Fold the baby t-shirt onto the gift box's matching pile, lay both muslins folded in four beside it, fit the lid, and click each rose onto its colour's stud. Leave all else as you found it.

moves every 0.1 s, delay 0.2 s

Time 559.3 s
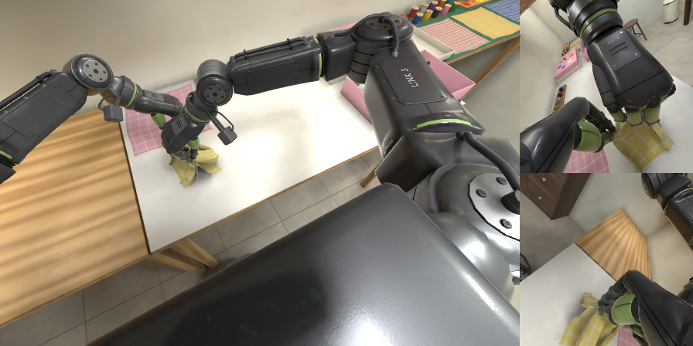C560 R454610327494599513411500455000t514539625i521550625m504550627r487547622l472549610e551552342 L444610346501600493411498454000t514458624i523449626m504452624r487453621l473451609e396560270 E473560

R500480497 L501480498500500499500
R501481496 L502481497
R502481495 L502481496
R502481495e502489500 L502480495e497487498
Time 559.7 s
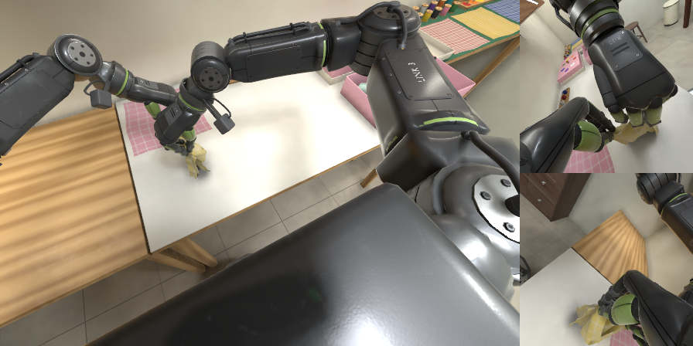C560 R454602327494599513411500454000t514539625i521550626m504550627r487547622l472549610e551548342 L444602346502600493411499455000t514458624i523449626m504452624r487453621l473451609e395556270 E473560

R502480495e503488500 L502480494
R503481494e503490499 L503481493
R503481493e502490499 L504481493
R504482492500500500500 L504483491
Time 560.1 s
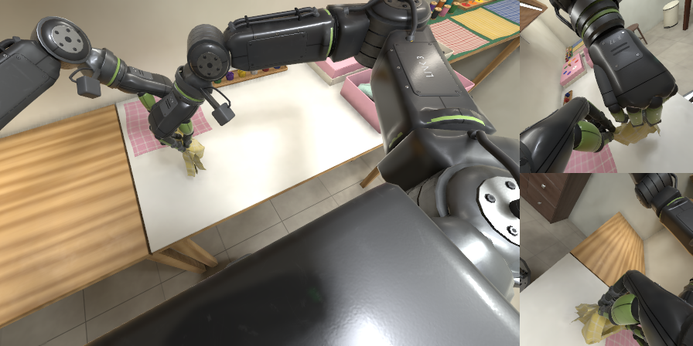C560 R455595325494599513411500454000t514539625i521550626m504550627r487547622l472549610e552545342 L445595344502600493411499455000t514458624i523449626m504452624r487453621l473451609e394552270 E473560

R503479492 L504478492
R504483491 L504482491
R504483492 L504483493
R503485493 L504485493
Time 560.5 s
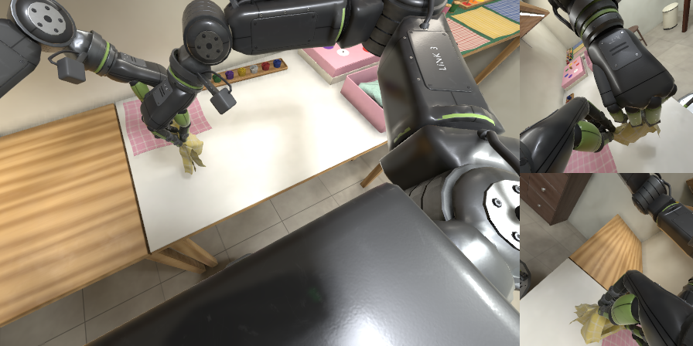C560 R456586322493599513411500454000t514539625i521550626m504550627r487547622l472549610e553539341 L446586341502600493411498455000t514458624i523449626m504452624r487453621l473451609e392548268 E473560

R503488494 L503489494
R502492496 L502492495
R501496497 L501495497
R500498498 L500497499
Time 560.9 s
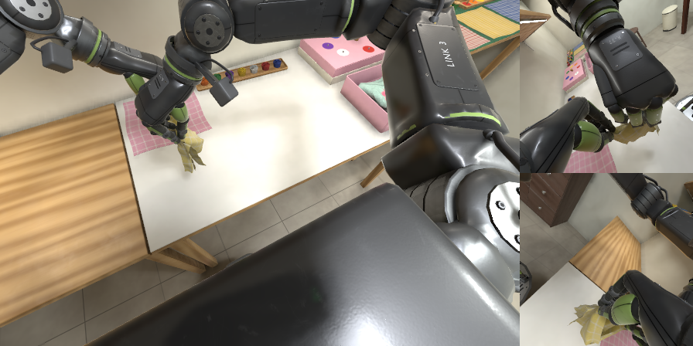C560 R458581319494599513411500454000t514539625i521550626m504550627r487547622l472549610e554536341 L448581339502600493411498455000t514458624i523449626m504452624r487453621l473451609e391545267 E473560

hold
hold
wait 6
B500498500
B500494500
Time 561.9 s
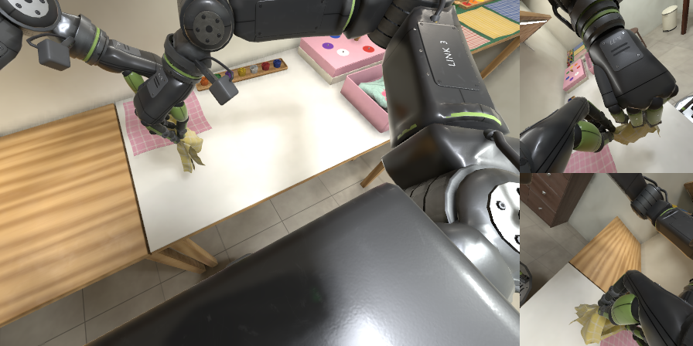C560 R458580319494599513411500454000t514539625i521550626m504550627r487547622l472549610e554535341 L448580339502600493411498455000t514458624i523449626m504452624r487453621l473451609e391544267 E473560

B500489500
B499484500
B499480500
B499476500
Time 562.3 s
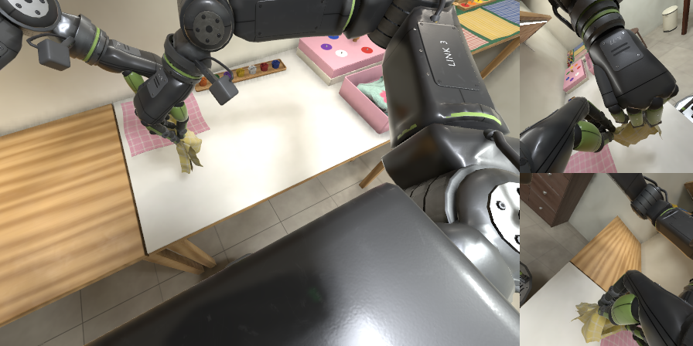C560 R458580319494599513411501454000t514539625i521550626m504550627r487547622l472549610e554535341 L448580339502600493411499455000t514458624i523449626m504452624r487453621l473451609e391544267 E473560

B499472500
R501499500 B499468500
B498464500
B498460501
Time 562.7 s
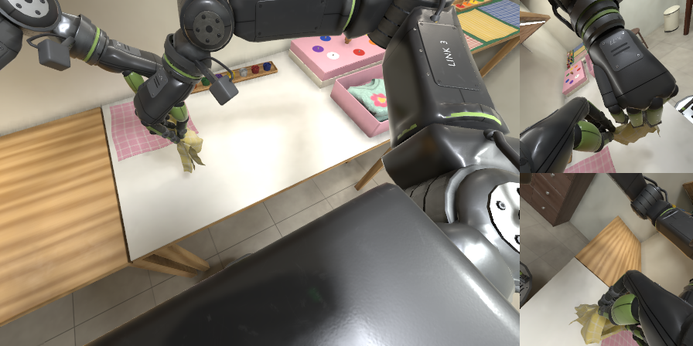C560 R458580319494599513411500454000t514539625i521550626m504550627r487547622l472549610e553535340 L448580339502600493411499455000t514458624i523449626m504452624r487453621l473451609e390544267 E473560

B498457501
B498454500
B498451500
B498448500
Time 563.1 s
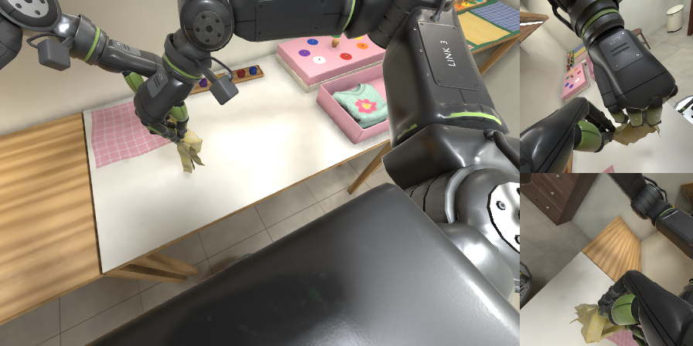C560 R458580319494599513411500454000t514539625i521550626m504550627r487547622l472549610e552535340 L448580339502600493411499455000t514458624i523449626m504452624r487453621l473451609e389544266 E473560

B498444500
B498442500
B498440501
B497437501
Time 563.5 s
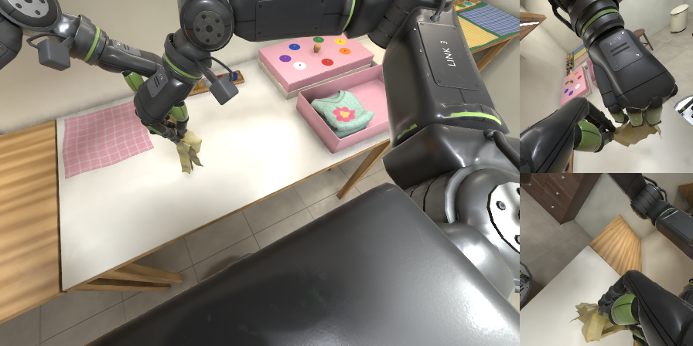C560 R458580319494599513411500454000t514539625i521550626m504550627r487547622l472549610e552535340 L448580339502600493411499455000t514458624i523449626m504452624r487453621l473451609e389544266 E473560

B497436500
B497434500
B497432500
B497431501
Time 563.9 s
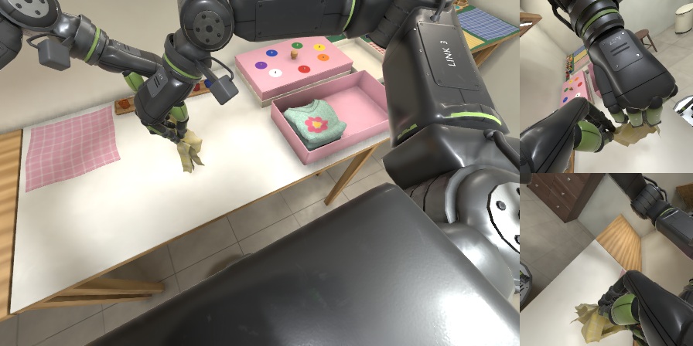C560 R458580319494599513411500454000t514539625i521550626m504550627r487547622l472549610e551535339 L448580339502600493411499455000t514458624i523449626m504452624r487453621l473451609e388544266 E473560

B498431500
B497430500
B497430500
B497429501
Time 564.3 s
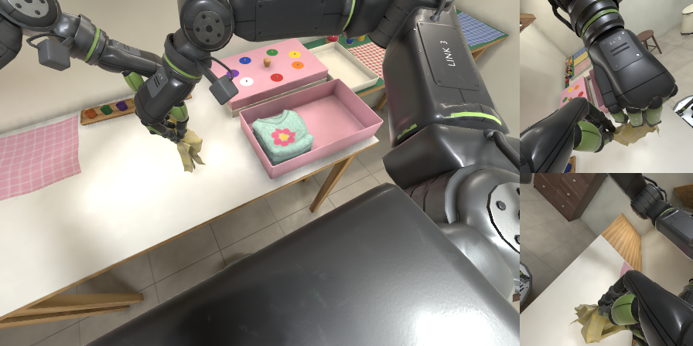C560 R458580319494599513411500454000t514539625i521550626m504550627r487547622l472549610e551535339 L448580339502600493411498455000t514458624i523449626m504452624r487453621l473451609e388544266 E473560

B497431501
B497431500
B497431500
B498433500
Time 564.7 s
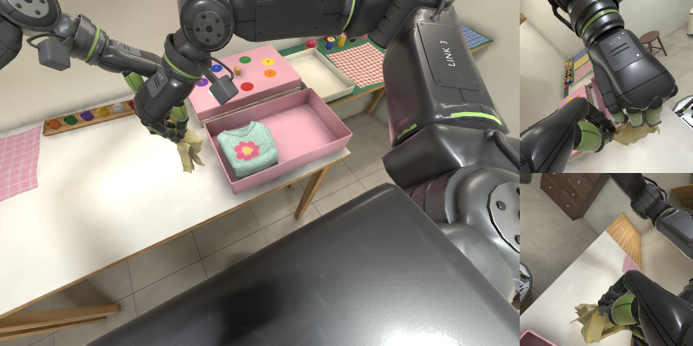C560 R458580319494599513411500454000t514539625i521550626m504550627r487547622l472549610e551535339 L448580339502600493411498455000t514458624i523449626m504452624r487453621l473451609e388544266 E473560

B498434501
B497436501
B497438500
B497440500
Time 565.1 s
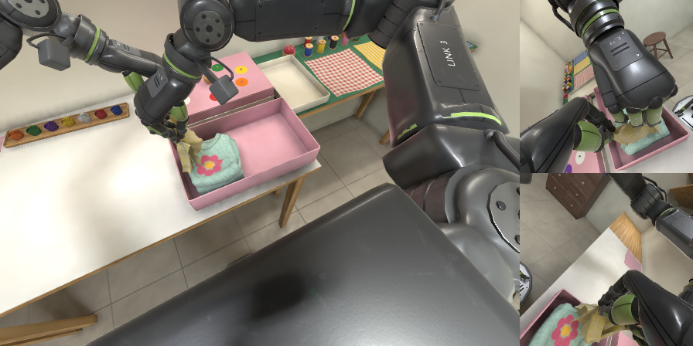C560 R458580319494599513411500454000t514539625i521550626m504550627r487547622l472549610e551535339 L448580339502600493411498455000t514458624i523449626m504452624r487453621l473451609e388544266 E473560

B498443500
B498445501
B498448500
B498451500
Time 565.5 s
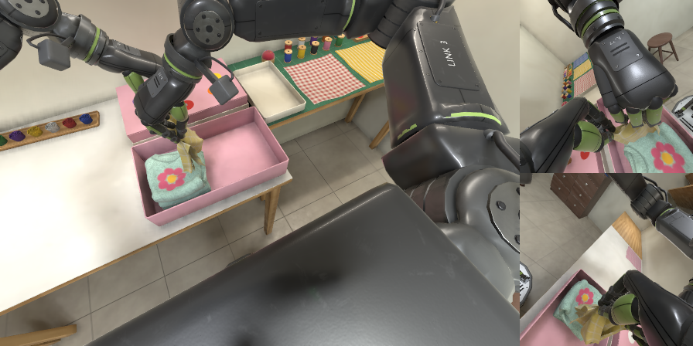C560 R458580319493599513411500454000t514539625i521550626m504550627r487547622l472549610e551536340 L448580339502600493411498455000t514458624i523449626m504452624r487453621l473451609e388544266 E473560

B498454500
B498458501
B498461500
B499465500
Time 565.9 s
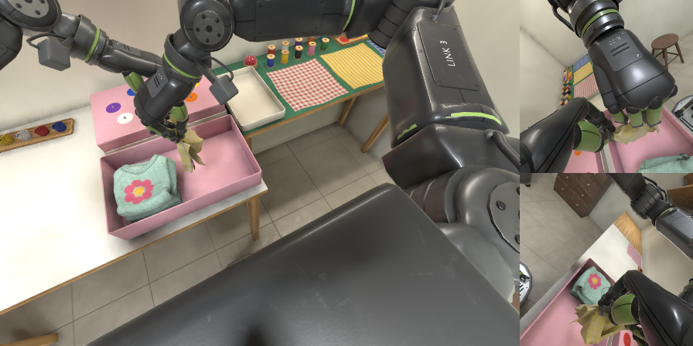C560 R458580319494599513411500454000t514539625i521550626m504550627r487547622l472549610e552535340 L448580339502600493411498455000t514458624i523449626m504452624r487453621l473451609e389544266 E473560

B499469500
B499473500
B499477500
B499481500
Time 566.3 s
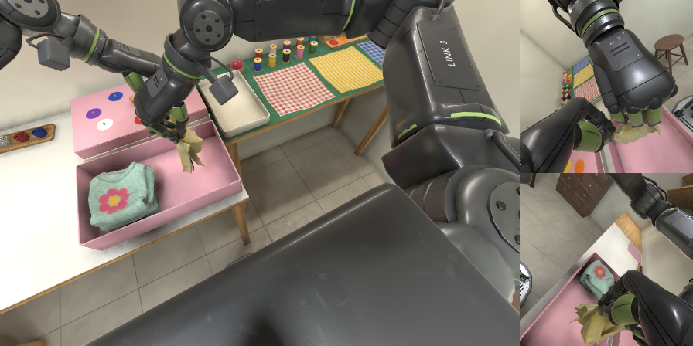C560 R457580319494599513411500454000t514539625i521550626m504550627r487547622l472549610e552535340 L448580339502600493411498455000t514458624i523449626m504452624r487453621l473451609e389544266 E473560

B499486500
B500490500
B500494500
hold
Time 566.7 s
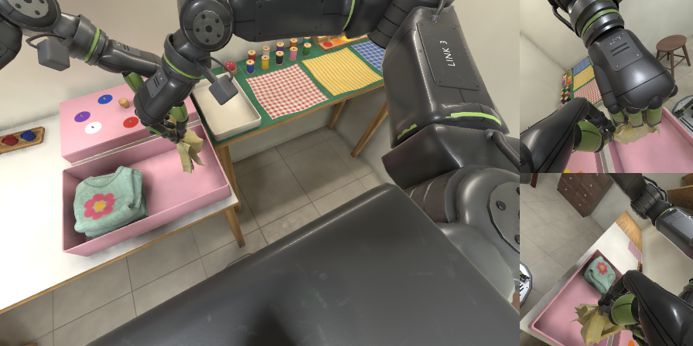C560 R457580319493599513411500454000t514539625i521550626m504550627r487547622l472549610e553535340 L448580339502600493411498455000t514458624i523449626m504452624r487453621l473451609e390544267 E473560

hold
hold
hold
hold
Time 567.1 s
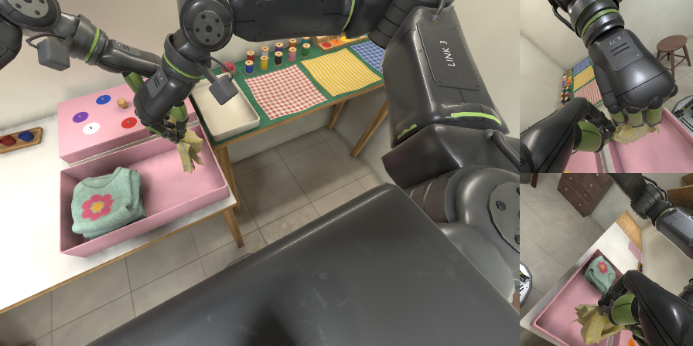C560 R458580319494599513411500454000t514539625i521550626m504550627r487547622l472549610e554535341 L448580339502600493411498455000t514458624i523449626m504452624r487453621l473451609e391544267 E473560

E512501
E538502
E570504
E591506
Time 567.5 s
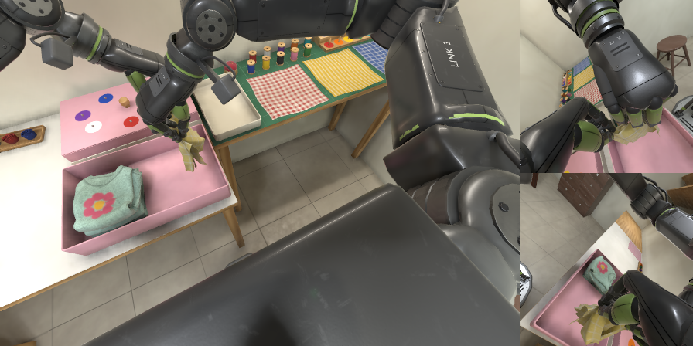C560 R460580320494599513410500456000t514539625i521550626m504550627r487547622l472549610e557535339 L450580340502600493410498457000t514458624i523449626m504452624r487453621l473451609e392544270 E474560

E592506
E570504
hold
hold
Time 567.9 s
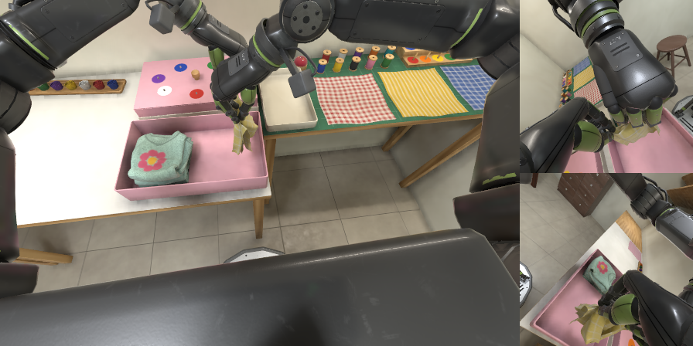C562 R492580329499599514400500491000t514539625i521550626m504550627r487547622l472549610e590535313 L490580351499600493400498491000t514458624i523449626m504452624r487453621l473451609e411544306 E494562

hold
hold
hold
hold
hold
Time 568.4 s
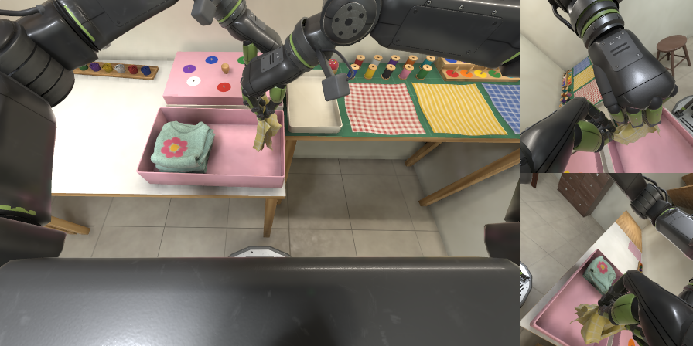C562 R501580329500599514400500500000t514539625i521550626m504550627r487547622l472549610e597535304 L502580351498600493400498501000t514458624i523449626m504452624r487453621l473451609e419544314 E500562

R500502499 L500502499
R500506498 L500506498
R500511498 L500511498
R501514498 L500514498500500499500
R501516498500501500500 L501516498
R501515498 L501515498501501499500
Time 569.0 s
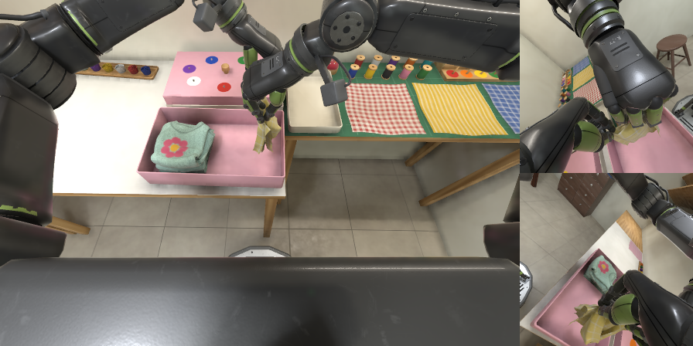C562 R501582329500599514400500500000t514539625i521550626m504550627r487547622l472549610e597536304 L502582351498600493400498501000t514458624i523449626m504452624r487453621l473451609e418545314 E500562

R501514498 L501514498
R501514498 L500514498
R501513498 L501513499
R502513499 L502513499
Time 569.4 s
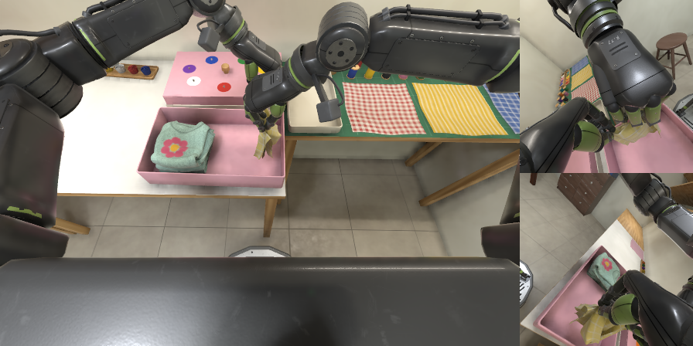C562 R502589329500599514400500501000t514539625i521550626m504550627r487547622l472549610e598540304 L502589351500600493400500502000t514458624i523449626m504452624r487453621l473451609e418550313 E500562

R504512499 L504512499
R505512498 L505512499
R506511498e505504497 L507511499e506502502
R508511499e506504496 L508511499e507503502
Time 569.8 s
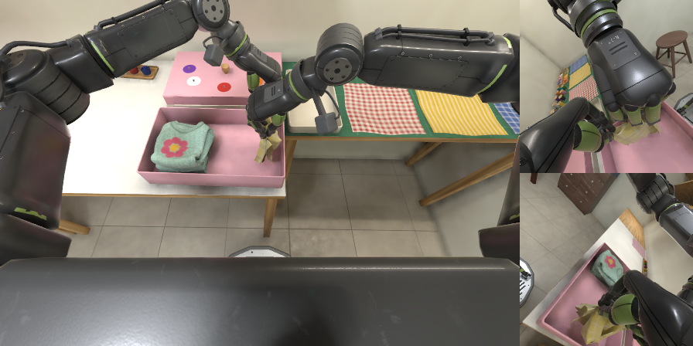C562 R503595329500599514400500501000t514539625i521550626m504550627r487547622l472549610e599543304 L503595351500600493400500502000t514458624i523449626m504452624r487453621l473451609e418553313 E500562

R509510499e505505496 L508510499
R508510499 L508510499
R507509499 L507509499
R506508499 L506508498500500499500
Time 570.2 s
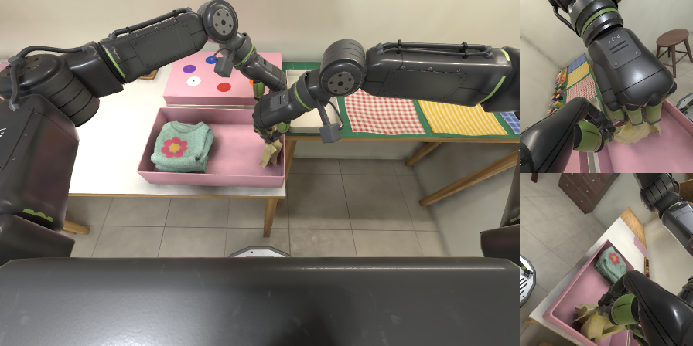C562 R506601329500599514400500501000t514539625i521550626m504550627r487547622l472549610e602545302 L507601351500600493400500502000t514458624i523449626m504452624r487453621l473451609e421555314 E500562

R504507499500500499500 L504507498
R502507499 L502506499500500499500
R499506499500500498500 L498506499500500498500
R496506499500500498500i498488495 L495506499
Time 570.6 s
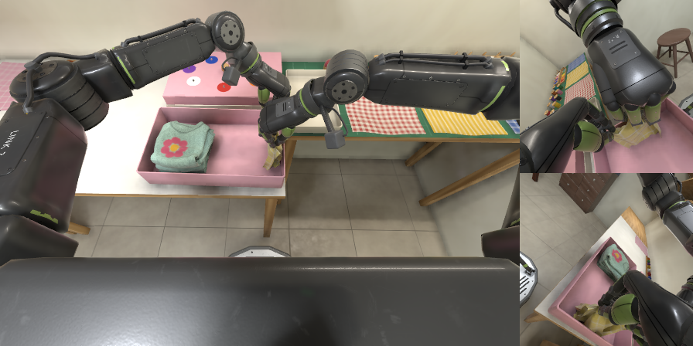C562 R509604329501599514400501501000t514539625i521550626m504550627r487547622l472549610e603547301 L509605351501600493400501502000t514458624i523449626m504452624r487453621l473451609e423557314 E500562

R491505499500500498500 L492505499500499498500
R489505499500500497500 L490504499500500497500
R487504499500500497500 L487504499500500497500
R486504499500500497500 L485504499500500497500
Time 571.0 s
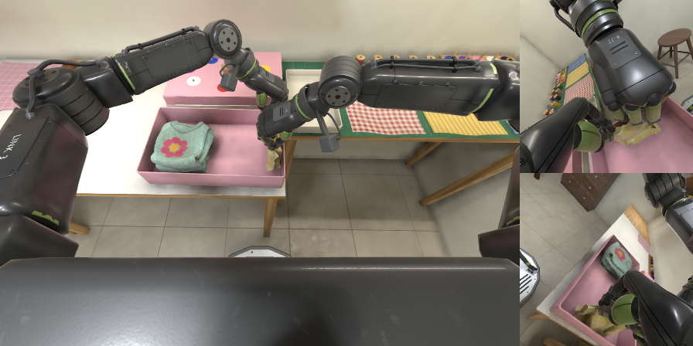C562 R508607329503599514400503501000t514539625i520551626m504550627r487547622l472549610e601548302 L508607351503600493400503501000t514458624i523449626m504452624r487453621l473451609e421560314 E500562

R485505499500500497500 L485505499500500497500
R485505499500500497500 L485505499500500497500
R485505498500500497500e482498510 L485505499500500497500
R485505499501500497500e482496510 L485505498500500497500
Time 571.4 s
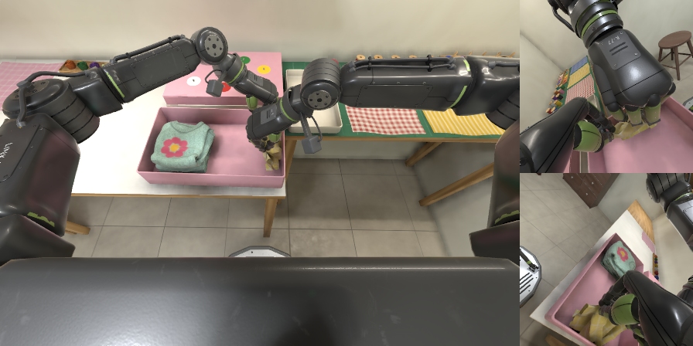C562 R502610329508599514400508501000t514539625i520551626m504550627r487547622l472549610e595548307 L503610351508599493400508501000t514458624i523449626m504452624r487453621l473451609e416563311 E500562

R488503499 L488504499e491502495
R492502498500500499500 L491502499500500499500
R496500499
L499501498
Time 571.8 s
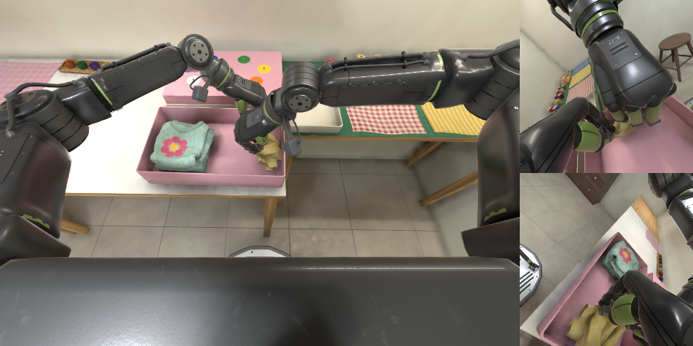C562 R497612329512598514401512501000t514539625i520551626m504550627r487547622l472549610e588547311 L497612351511599493401511501000t514458624i523449626m504452624r487454621l473451609e411565308 E500562

hold
R500498499
hold
hold
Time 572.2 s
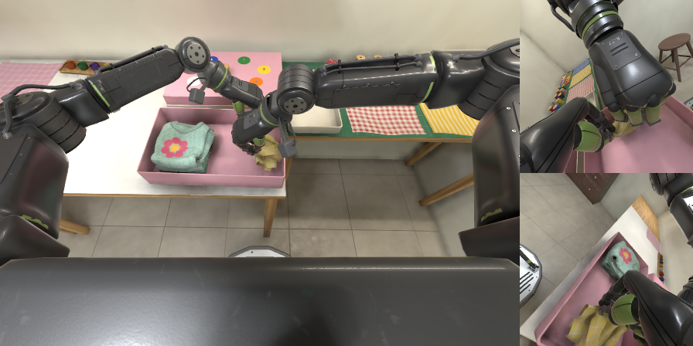C562 R495613329512598514401512501000t514539625i520551626m504550627r487547622l472549610e586548311 L496613351512599493401512501000t514458624i523449626m504452624r487453621l473451609e410566307 E500562

L501499499
hold
hold
hold
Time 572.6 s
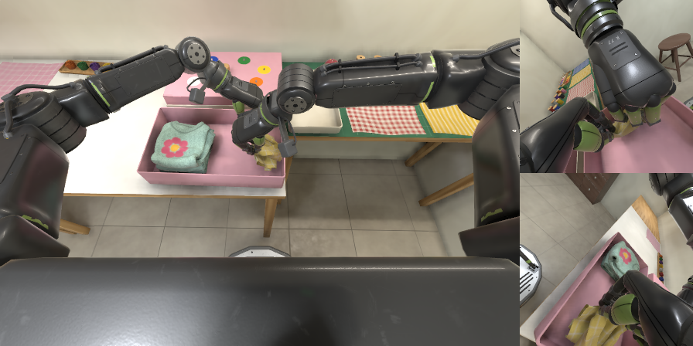C562 R495613329512598514401512501000t514539625i520551626m504550627r487547622l472549610e586548311 L496613351512599493401512501000t514458624i523449626m504452624r487453621l473451609e410566308 E500562

L500499499
R498501499500500499500 L498501499500500499500
R494503499500500498500 L494503499500500498500
R490505498500500497500 L490505500500500497500
R488506499501500497500 L487506500500500497500
R487508499501500497500 L487507500500500497500
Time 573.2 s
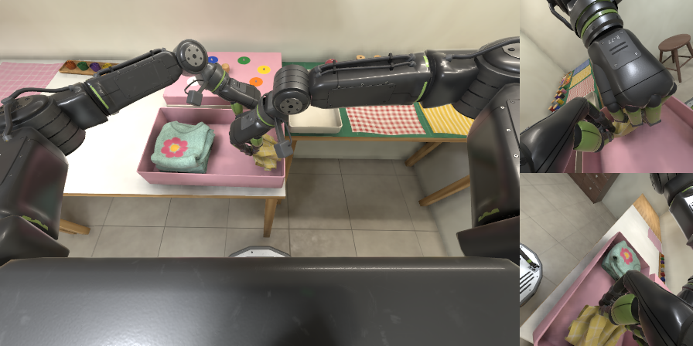C562 R494614329514598514401514501000t514539625i520551626m504550627r487547622l472549610e584548312 L494614351514599493401514501000t514458624i523449626m504452624r487453621l473451609e409566307 E500562

R488509499500500496500 L487508500500500496500
R488509499500500496500 L488509499500500497500
R488510499500500497500 L488510499500500497500
R489511498500500498500 L488511499500500497500
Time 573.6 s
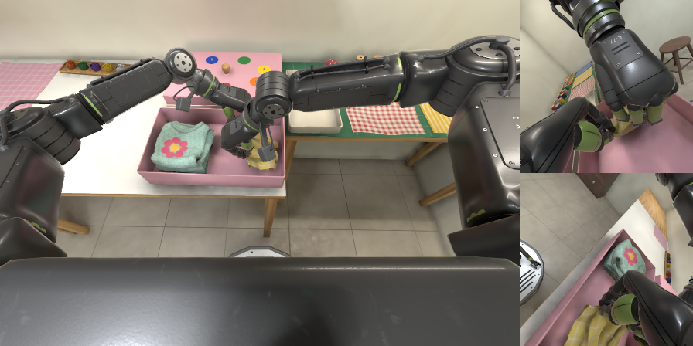C562 R489618329519597514402519501000t514539625i520551626m504550627r487547622l472549610e577549315 L489618351519598493402519501000t514458624i523449626m504452624r487453621l473451609e405570304 E500562

R490511499501500498500 L489511499500500498500
R490511499501499498500 L490511499500500498500
R491511499500499498500 L491511499500500498500
R492511499500500498500 L492512498
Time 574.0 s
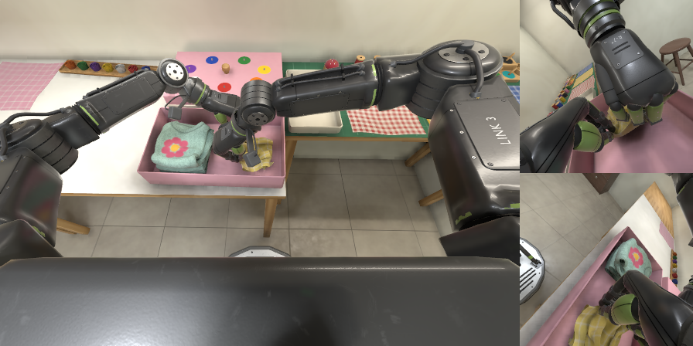C562 R484623329523596514403523501000t514539625i520551626m504550627r487547622l472549610e570551316 L484623351523597493403523501000t514458624i523449626m504452624r487453621l473451609e403574301 E500562

R493511499 L493511499500500499500
R495511499 L494511499
R495511499501500499500 L495510499500500499500e500504498
R496509499 L497509499e500502499
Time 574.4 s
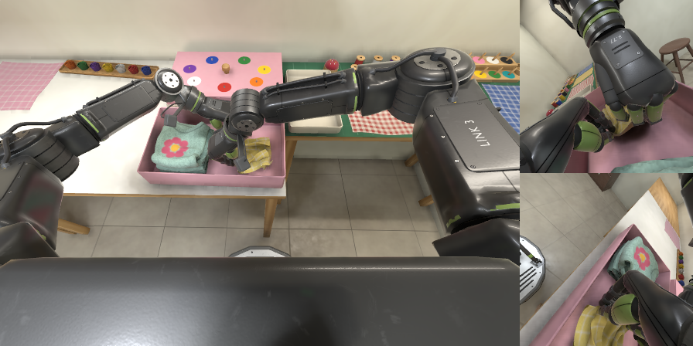C562 R480628329525596514403525501000t514540625i520551626m504550627r487547622l472549610e564554317 L480628351525597492403525501000t514458624i523449626m504452624r487453621l473451609e402577298 E500562

R497506499 L497506499
L499502499
L501500499501500500500
hold
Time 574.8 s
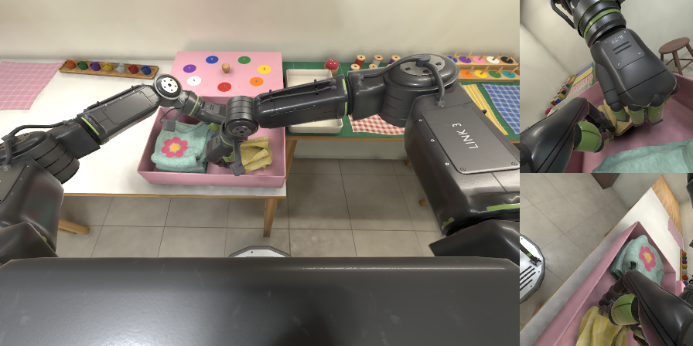C562 R478632329526595514404526501000t514540625i520551626m504550627r487547622l472549610e561557317 L479631351526596492403526501000t514458624i523449626m504452624r487454621l473451609e402578298 E500562

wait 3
R502499499
hold
R502499499
hold
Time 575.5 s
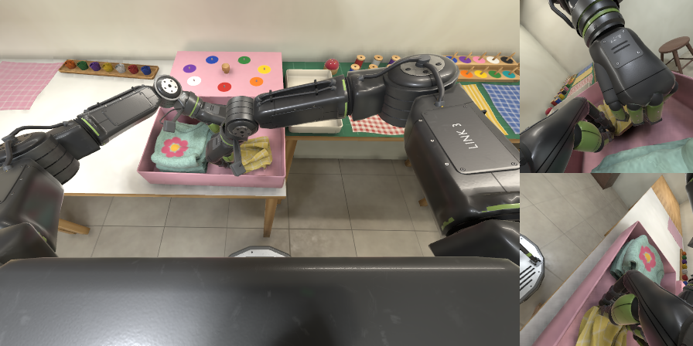C562 R478632329526595514404526501000t514540625i520551626m504550627r487547622l472549610e561557317 L479632351526596493403526501000t514458624i523449626m504452624r487453621l473451609e401578297 E500562

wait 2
Rt503518493i500489496m500493496r500502500l500501500 Lt502486494i497509496m500501499r500498501l499498501
Rt502506497i501500499m500502498r500508500l499505500 Lt502497498i498500499m500493501r500491501l498492501
Rt502493499i501507499m500510498r500515500l499515500 Lt501509500i499489500m499484502r500488501l499484501
Rt501489499i501514499m500514499r500517501l500517500 Lt502514501i499487500m500488501r500487500l501484500
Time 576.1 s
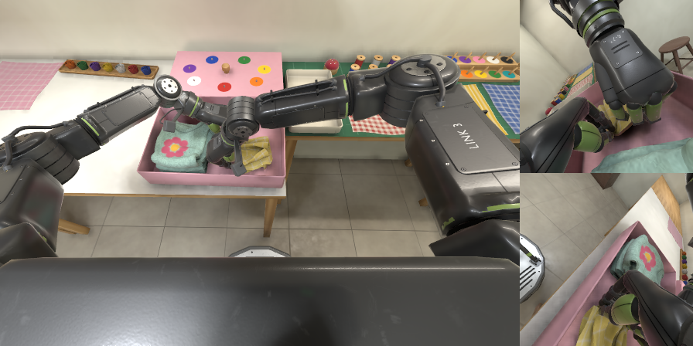C562 R479632329526595514404526501000t514539625i520551626m504550627r487548622l472550610e561557317 L479632351526596493403526501000t514458624i523449626m504451624r487452622l472450610e401578297 E500562

Rt501488500i500515499m500513500r500511500l501512500 Lt501515501i499487499m500490500r501492499
Rt500493500i500510500m500506500 Lt500507501i499494500r500492499
Rt500498500i500503500m500502500 Lt500502500r500495500l500499499
Ri500499500
